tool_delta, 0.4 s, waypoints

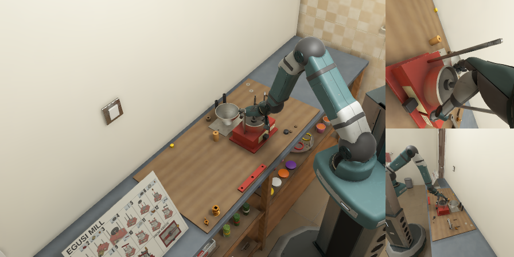R 188 1260 1275, 21 92 33, -86 2 50, 96, tips 16 -20 118, 21 114 120, 4 114 121. Base. Camera 1378, -6 71 70, 100 8 0

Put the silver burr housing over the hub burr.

R490500477500500500498t499512506i500491504m500485505 B500500500
